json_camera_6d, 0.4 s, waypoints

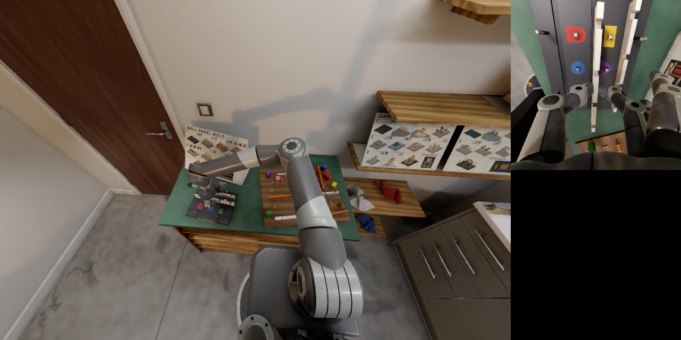R -229 160 949, 3 53 85, 24 -83 51, 1, tips 0 -14 175, 30 99 175, 0 10 178, -30 99 175. Base. Camera 1791, 0 -61 -79
{"arm": {"position": [-0.229, 0.160, 0.949], "rotation": [-0.971, -0.185, 0.154, 0.238, -0.826, 0.511], "gripper": 0.001, "thumb": [0.000, -0.014, 0.175], "index": [0.030, 0.099, 0.175], "middle": [0.000, 0.010, 0.178], "ring": [-0.030, 0.099, 0.175]}, "base": [0.000, 0.000, 0.000]}

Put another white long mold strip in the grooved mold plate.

{"arm": {"position": [-0.250, 0.169, 0.962], "rotation": [-0.971, -0.188, 0.145, 0.236, -0.828, 0.508], "gripper": 0.000, "thumb": [0.000, 0.006, 0.165], "index": [0.030, 0.097, 0.176], "middle": [0.000, -0.024, 0.157], "ring": [-0.030, 0.097, 0.176]}, "base": [0.000, 0.000, 0.000]}
